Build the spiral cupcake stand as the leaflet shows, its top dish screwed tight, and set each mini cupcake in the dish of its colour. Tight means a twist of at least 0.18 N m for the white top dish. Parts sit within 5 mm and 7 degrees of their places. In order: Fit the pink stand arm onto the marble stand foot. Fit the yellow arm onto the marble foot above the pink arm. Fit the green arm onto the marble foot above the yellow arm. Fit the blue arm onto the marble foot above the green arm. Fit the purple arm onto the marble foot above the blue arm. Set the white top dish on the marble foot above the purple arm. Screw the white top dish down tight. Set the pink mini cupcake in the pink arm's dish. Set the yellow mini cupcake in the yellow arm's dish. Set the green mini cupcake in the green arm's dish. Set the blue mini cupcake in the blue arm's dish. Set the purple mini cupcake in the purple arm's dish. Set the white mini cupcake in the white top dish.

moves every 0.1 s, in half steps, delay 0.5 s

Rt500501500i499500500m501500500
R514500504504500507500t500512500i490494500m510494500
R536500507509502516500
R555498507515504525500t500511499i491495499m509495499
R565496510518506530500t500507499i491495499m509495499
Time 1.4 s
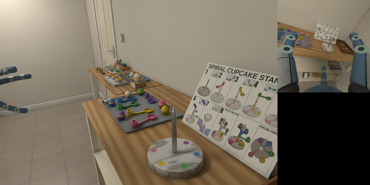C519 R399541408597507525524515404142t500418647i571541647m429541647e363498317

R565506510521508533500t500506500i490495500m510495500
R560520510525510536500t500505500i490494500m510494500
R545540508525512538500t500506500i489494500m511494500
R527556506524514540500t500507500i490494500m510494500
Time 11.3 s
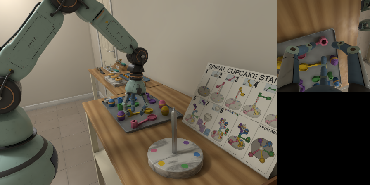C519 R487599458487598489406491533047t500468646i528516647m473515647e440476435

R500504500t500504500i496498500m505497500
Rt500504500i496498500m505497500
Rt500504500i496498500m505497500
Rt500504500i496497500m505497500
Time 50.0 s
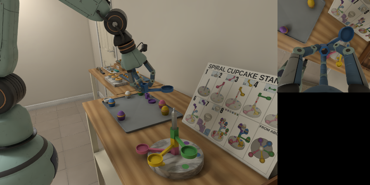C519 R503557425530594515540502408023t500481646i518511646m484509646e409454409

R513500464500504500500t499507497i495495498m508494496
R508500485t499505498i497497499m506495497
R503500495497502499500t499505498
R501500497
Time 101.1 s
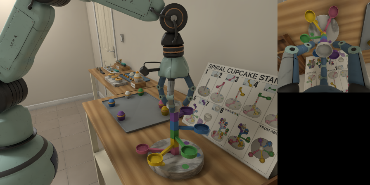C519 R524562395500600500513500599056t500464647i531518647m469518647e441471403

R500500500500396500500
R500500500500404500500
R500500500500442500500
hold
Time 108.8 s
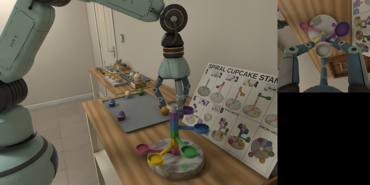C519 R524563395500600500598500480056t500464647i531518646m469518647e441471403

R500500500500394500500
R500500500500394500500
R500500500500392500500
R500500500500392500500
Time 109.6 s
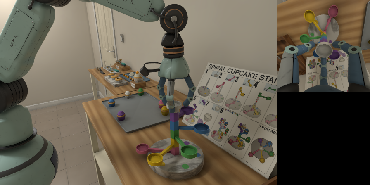C519 R524563395500600500515500599056t500464647i531518646m469518647e441471403

R500500500501402497500
R500500500500440500500
R500500500500478500500
R500500500500496500500
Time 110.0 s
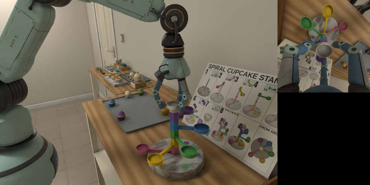C519 R524563395499600500439500579056t500464647i531518646m469518647e441471403

hold
Rt500505500i496498500m504497500
R500500500500504500500
R500500500500506500500t500505500i496498500m504497500
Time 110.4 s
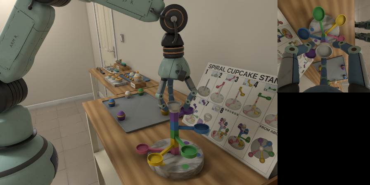C519 R524563395500600500409500542056t500464647i531518646m469518647e441471403

R500500500500506500500t500505500i496498500m505498500
R500500500500506500500t500505500i496497500m505498500
R500500500500506500500t500505500i496497500m501500500
R500500500500512500500t500502499i498499499m503498499
R500500500500546500500t500505498i493497497m507495497
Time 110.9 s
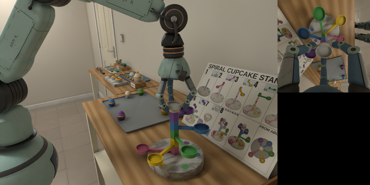C519 R524563395500600500410500544048t500468647i528516646m472516647e441471403

R500500500500582500500t500507497i490495496m511493496
R500500500500600500500t500508497i489495496m511492496
R500500500501604502500i488494496m511492496
R500498500501602502500
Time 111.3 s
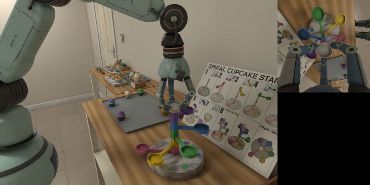C519 R524562395500600500413500550043t500472647i526515647m473516647e441471403

R502498499500602500500i488495496
R502500499500604500500
R502500499500602500500
R502498499500602500500
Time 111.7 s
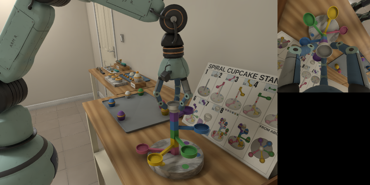C519 R524563395500600500456500590041t500473646i526514646m475515647e441471403

R503498501500602500500
R502500499500604500500
R502500499500604500500
R502498499500604500500
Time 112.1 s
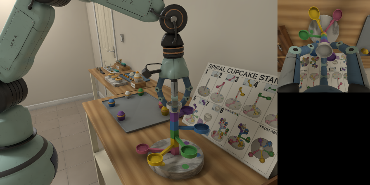C519 R524563395500600500532500595041t500473646i526514646m475515646e441471403

R502498499501602502500
R502498499500602500500
R502498499500602500500
R502498499500602500500t500509497i488497496m509494496
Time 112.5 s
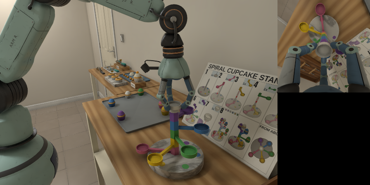C519 R523563395500600500590500544041t500472646i526514646m475514646e441471403

R501498497500604500500
R502498499500602500500
R502498499500604500500
R501498497500602500500
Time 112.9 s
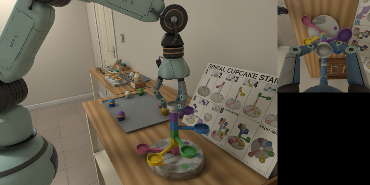C519 R524563395500600500595500470041t500471646i526513646m475514646e441471403

R501498497500604500500
R501498497500604500500i487499496m508492496
R501498497498604501500
R501498497498604501500
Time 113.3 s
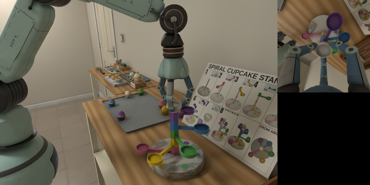C519 R524563395500600500546500411041t500471646i526513646m475515646e441471403

R501498497500598500500i486500496m507490496
R501498497500562500500
R499498498500524500500i486503496m506485496
hold
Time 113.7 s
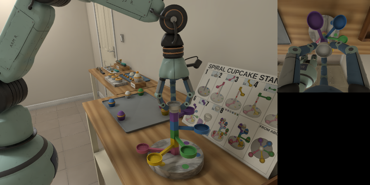C519 R523563395500600501471500404041t500471646i526512646m476515646e441471403

Ri490500497m505483496
Rt500507498i493499498m507492497
R501500502500504500500t500503499i498499499m501496499
R501498502500506500500t500499500i501500500m499500500
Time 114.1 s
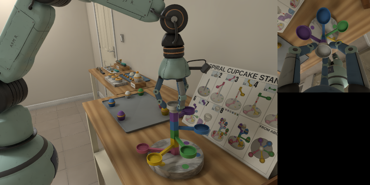C519 R524563395500600500425500434041t500471646i524513646m477519646e441471403

R500498500500502500500t500496500i502501500m496500500
R500496500500498500500t500495500i504503500m495501500
R500492500t500489500i511507500m488502500
R500486500t500491500i510505500m490501500
R500464500t500494500m493500500
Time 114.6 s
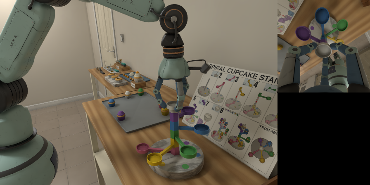C519 R524563395500600500423500436043t500470647i524515646m477521646e441471403

R500444506i503501500
R497456537505494496500m499499500
R498480570509488491500
R496514594508484480500
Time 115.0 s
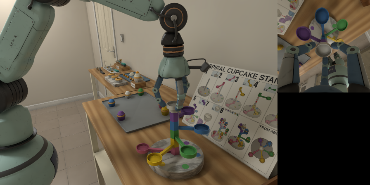C519 R524561395500600500424500435058t500462647i531519646m469522647e441470403

R494538608507480470500
R494550608504480461500
R494550603500482456500
R492550604499480454500
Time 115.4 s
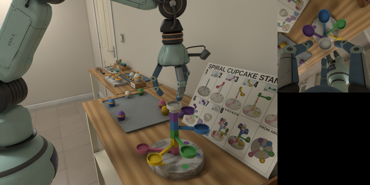C519 R524552400502600503426504433066t500459647i535521646m465521647e437467405

R492550604501478458500
R494548603507478470500
R497548600511476484500
R501542584513478496500
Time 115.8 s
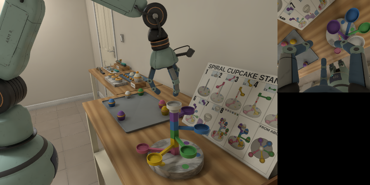C519 R523560424525596508440522423066t500459647i535521646m464521647e427462412

R501534571515480506500
R502536577520476515500
R502540590527470523500
R504544600532466525500
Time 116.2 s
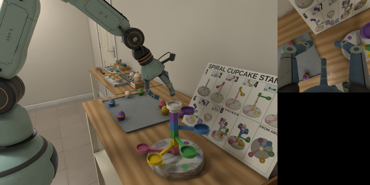C519 R522571447548586516461538416066t500459647i535521646m464521647e427463419

R505548604534466525500
R503548604531472517500
R502546601528476510500
R499538580520484502500
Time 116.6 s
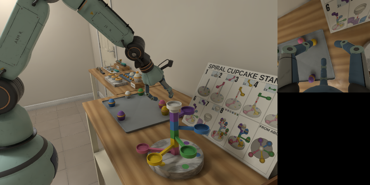C519 R522579465537586534472546415066t500459647i535521646m464521647e437470423

R499530559514490497500
R499516534508494497500
R501508515504498499500
R500504506
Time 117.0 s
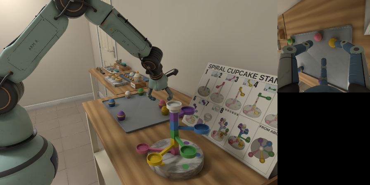C519 R522590488514580558483560422066t500459647i535521646m464521647e451485430

hold
hold
R500500500
hold
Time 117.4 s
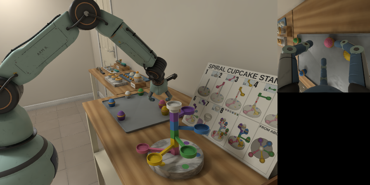C519 R521595499510575566489566426066t500459647i535521646m464521647e454490434

hold
R508520504t500505500i496498501m504498500
R515538508
R514540510t500505500i496498500m504498500
R508534510t500505500i495497500m504497500
R503532508t500505500i495497500m504497500
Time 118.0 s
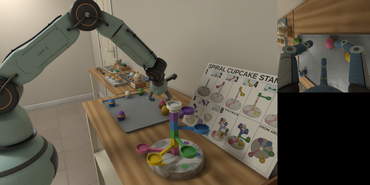C519 R521595500510574566489567426066t500459647i535521646m464521647e454490434

R502526506t500505500m504497500
R503516503t500505500i495497500m505498500
Rt500505500i495497500m505498500
Rt500505500i495497500m505498500
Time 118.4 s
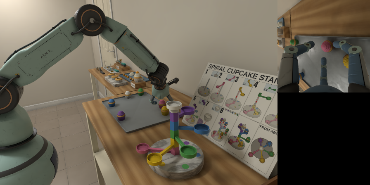C519 R524602502510574566489567426057t500464647i532519647m468519647e458497436

Rt500505500i495497500m504497500
Rt500505500i495497500m504497500
Rt500502499i497498499m503498499
Rt500504498i495497498m505497498
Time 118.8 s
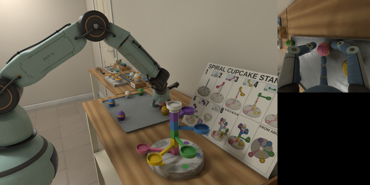C519 R524607503510574566489567426045t500470647i526515647m473516647e459500437

hold
Ri496497498
Rt500503499m504498498
hold
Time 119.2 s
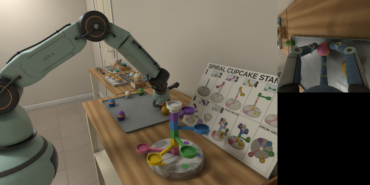C519 R524607503510574566489567426038t500474647i523513648m476514647e459500437

hold
R496466493
R492430482500504500500
R484414453502512499500
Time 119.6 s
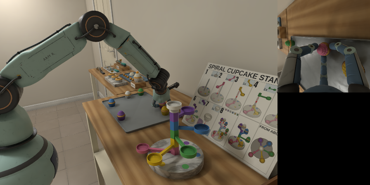C519 R524607503510574566489567426037t500474647i522513647m477514647e459500437

R475426424500518500500
R468448403500524500500
R461472391501526502500
R459488383499526503500
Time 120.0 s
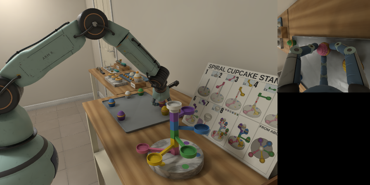C519 R523599501511574566488567427036t500474647i522513647m477514646e456494435

R460498380498528501500
R461502382500530500500
R460504380498532501500
R461506382499530503500
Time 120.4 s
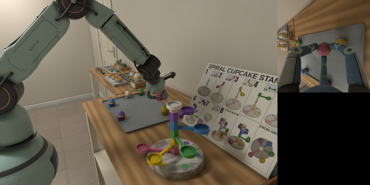C519 R517587481522574564476568430036t500474646i522513647m477514646e445477424

R459510383499530503500
R461516382498530501500
R461518384498528501500
R463522390498526501500
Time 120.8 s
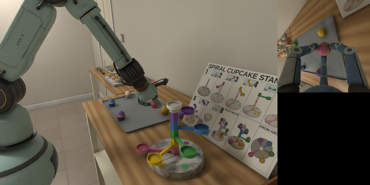C519 R509587454536574557461567438036t500474646i522513647m477514646e437468414

R468524397500522500500i495498498
R475522418500516500500
R482516439498512501500
R489510466
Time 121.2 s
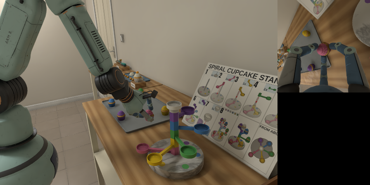C519 R499590425548574546446567449036t500474646i522513647m477514646e432464404

R495506485498504501500
R500502494
R501500496
R499500498
